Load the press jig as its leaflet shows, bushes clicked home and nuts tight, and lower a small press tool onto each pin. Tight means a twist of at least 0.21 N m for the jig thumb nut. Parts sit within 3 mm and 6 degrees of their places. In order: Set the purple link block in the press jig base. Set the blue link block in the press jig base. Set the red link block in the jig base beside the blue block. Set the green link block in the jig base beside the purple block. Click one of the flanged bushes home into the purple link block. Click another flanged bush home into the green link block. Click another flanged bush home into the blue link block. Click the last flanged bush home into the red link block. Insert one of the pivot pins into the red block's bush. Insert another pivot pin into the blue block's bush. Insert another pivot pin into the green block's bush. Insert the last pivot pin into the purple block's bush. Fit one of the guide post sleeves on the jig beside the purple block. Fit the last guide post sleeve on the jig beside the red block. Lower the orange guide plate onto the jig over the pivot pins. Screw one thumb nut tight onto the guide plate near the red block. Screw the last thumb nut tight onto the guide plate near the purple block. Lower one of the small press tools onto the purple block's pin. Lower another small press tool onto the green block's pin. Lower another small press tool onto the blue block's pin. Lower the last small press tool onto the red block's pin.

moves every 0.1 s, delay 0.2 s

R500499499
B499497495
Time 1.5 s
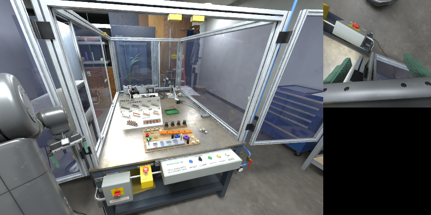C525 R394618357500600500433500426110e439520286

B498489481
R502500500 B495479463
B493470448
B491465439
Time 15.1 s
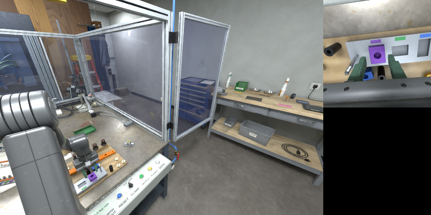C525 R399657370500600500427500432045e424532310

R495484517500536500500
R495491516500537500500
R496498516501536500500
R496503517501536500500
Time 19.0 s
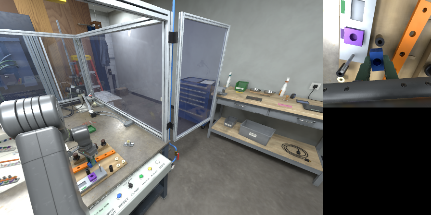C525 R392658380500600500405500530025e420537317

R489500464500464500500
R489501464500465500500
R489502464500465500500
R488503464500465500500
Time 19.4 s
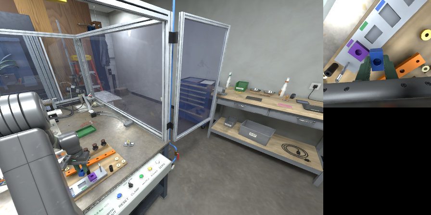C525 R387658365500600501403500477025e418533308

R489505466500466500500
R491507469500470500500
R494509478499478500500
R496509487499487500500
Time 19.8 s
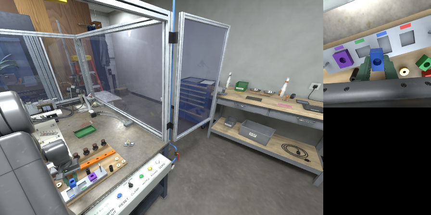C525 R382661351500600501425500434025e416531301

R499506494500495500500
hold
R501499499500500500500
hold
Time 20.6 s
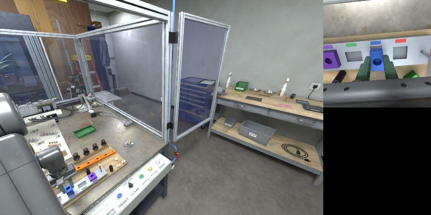C525 R381664348500600500433500425025e414532301

R501505499
R501504499
R501504499
R500505500
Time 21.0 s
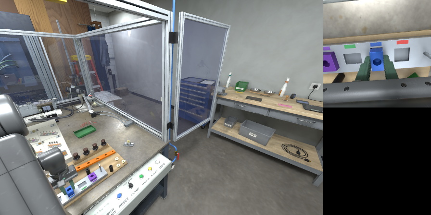C525 R381667348500600500433500425025e412534302

R500505500
hold
R501500499
hold
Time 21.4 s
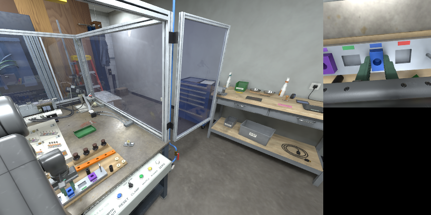C525 R381669348500600500433500425025e411535303

hold
R501500499500500500514
R501500499500500500510
hold
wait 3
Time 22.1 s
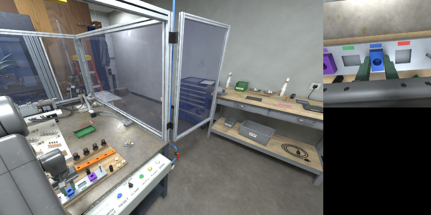C525 R381669348500600500433500425035e411535303

R501496500
R501489500
R491485500
R475486501
R460490504500501500500
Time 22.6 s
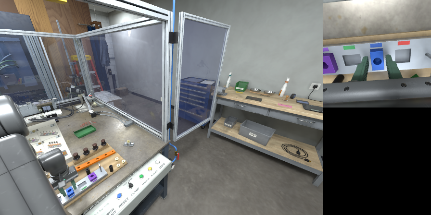C525 R381666348500600500433500426035e413533302

R452494505
R448498505500502500513
R447500505
R449501505
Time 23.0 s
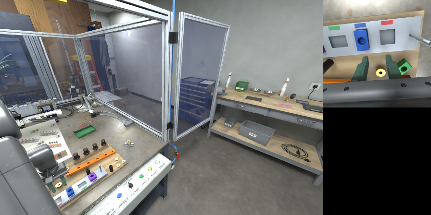C525 R363662350500600500432500426035e404538301

R453502504500501501500
R463504503
R476506502
R488505501
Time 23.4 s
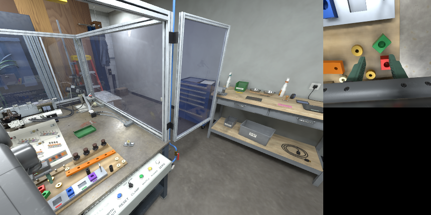C525 R342663352500600500431500428048e394547303

hold
R500499500
R501499500
hold
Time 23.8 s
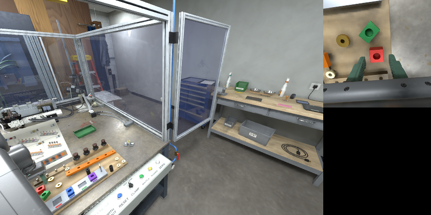C525 R337665352500600500431500428048e391549303

hold
hold
R501499500
R502499501
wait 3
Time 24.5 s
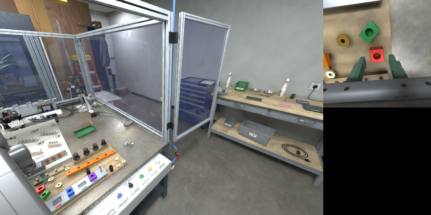C525 R337665353500600500431500428048e392549304

R500503499
R500507499
R501510499
R501511499
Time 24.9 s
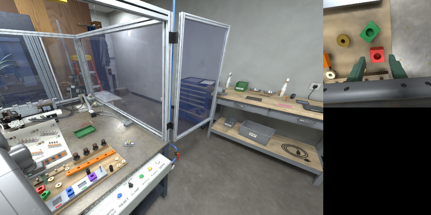C525 R337667352500600500431500428048e391550304

R501510499
R501508500
R501504500
hold
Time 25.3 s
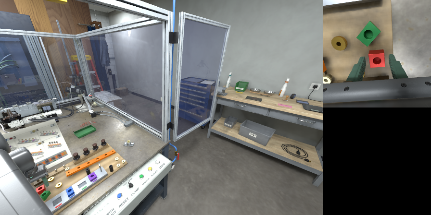C525 R337671352500600500431500428048e389552305

hold
R501499500500500500473
hold
hold
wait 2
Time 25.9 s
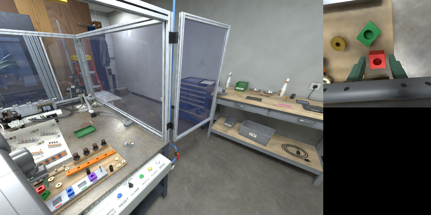C525 R337672352500600500431500428046e389552305

hold
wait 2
R501494499
R502487498
R510480495
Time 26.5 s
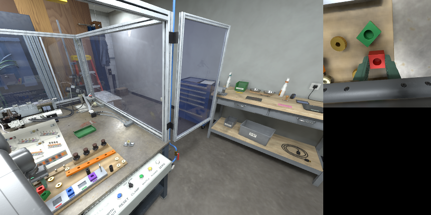C525 R337671352500600500431500428031e389552305

R520476492
R533480487500499500500
R541488482
R546494480500499500500
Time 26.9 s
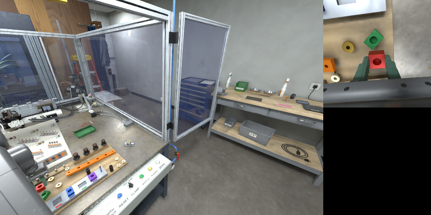C525 R345663349500600500431500427031e397543301

R546497480
R543500482500499499500
R537502484500499499500
R526504489
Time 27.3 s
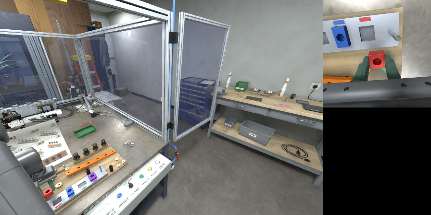C525 R364661341500600500432500426031e407534296

R516505493500499500500
hold
hold
R501499499
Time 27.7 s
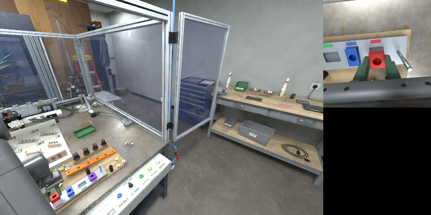C525 R372663338500600500433500425031e410532295

hold
R501500500
R501503500
R501506500
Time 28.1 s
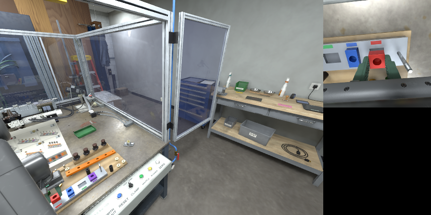C525 R372663338500600500433500425031e410532295

R501507499
R501506499
R501504499
R501504500
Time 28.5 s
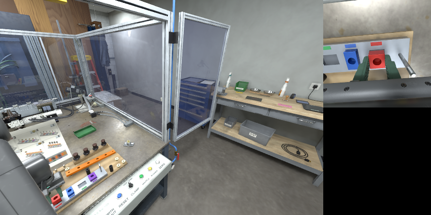C525 R372666338500600500433500426031e409533296

R501505500
R501505500
hold
hold
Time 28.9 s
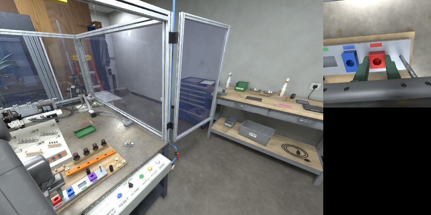C525 R372669338500600500433500425031e407534297

R501501500500500500515
R501501500500500500510
hold
hold
hold
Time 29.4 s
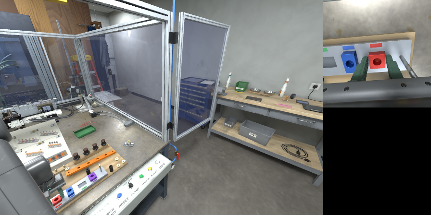C525 R372669338500600500433500425046e407535297

hold
R501498499
R501493499
R501486499
R500474500
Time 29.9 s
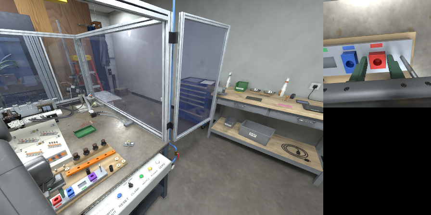C525 R372669338500600500433500425041e408534297

R499463500
R495459501500495500500
R489464503500489500500
R477480507500479500500
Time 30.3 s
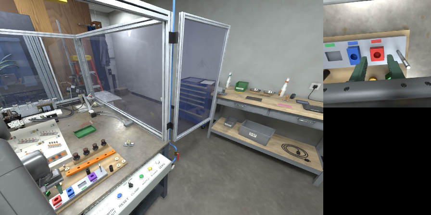C525 R371656338500600500434500425041e415529292

R468497510500471500513
R463511512500467499500
R465519512500468500500
R472528509500474500500
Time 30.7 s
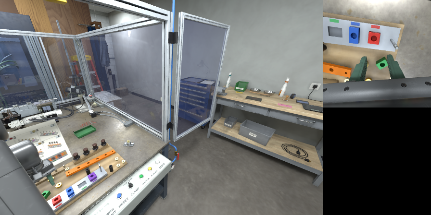C525 R360650341500600500463500407041e409532294

R481532506500482500500
R490526503500490501500
R496516501501496501500
R500507500
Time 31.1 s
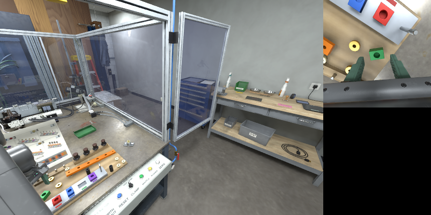C525 R349662345501600500496500400054e399541299

R501502499
hold
hold
R501503500
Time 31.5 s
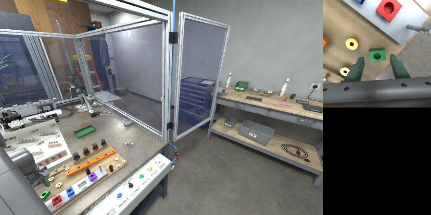C525 R349665345500600500498500400054e397542299

R501507500
R501510500
R501511500
R501510500
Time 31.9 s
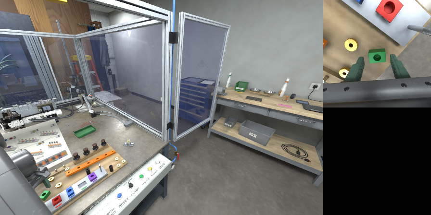C525 R349668345500600500498500400054e396543300

R501508500
R501504499
hold
hold
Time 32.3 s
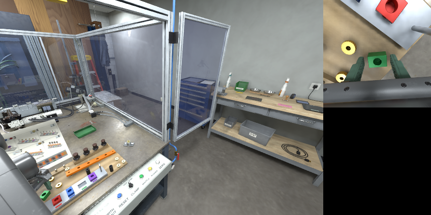C525 R349672345500600500498500400054e394545301

R500499500500500500473
hold
hold
hold
hold
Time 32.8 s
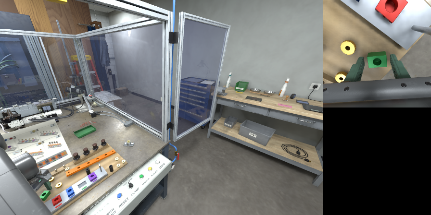C525 R349672345500600500498500400039e394545301

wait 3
R501492500
R504485500500501500500
R515479504500507500500
R528478509500513500500
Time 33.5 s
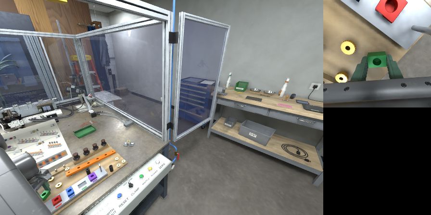C525 R349670345500600500498500400037e396543300

R541482513500519500500
R549489515500523500500
R552495516500525500500
R552497516500526500500
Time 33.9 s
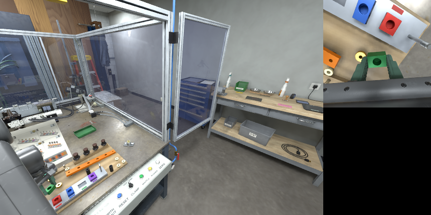C525 R362662349500600500476500403037e407536301

R550500515500524500500
R544502513500521500500
R532505509500516499500
R519505506500510499500
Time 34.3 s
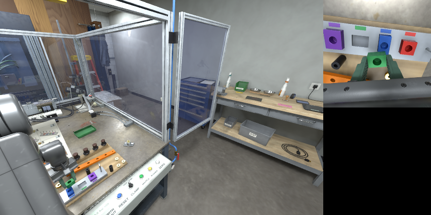C525 R383662356499600500443500418037e417533305

R509503502
hold
hold
hold
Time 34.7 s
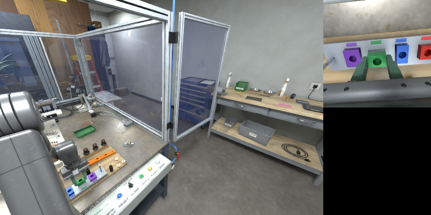C525 R390664359500600500433500426037e418533307

hold
hold
R500499499
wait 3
R500503499
R500506499
R501507499
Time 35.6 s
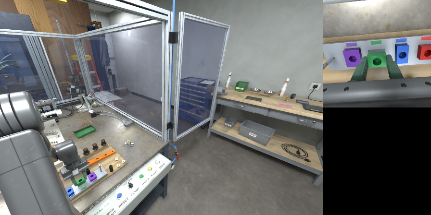C525 R390664359500600500433500425037e418533307

R501506499
R501505499
R500504499
R500504500
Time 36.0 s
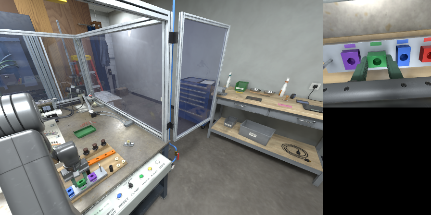C525 R390667358500600500433500425037e416535309

R501504500
R501503500
hold
R500500499
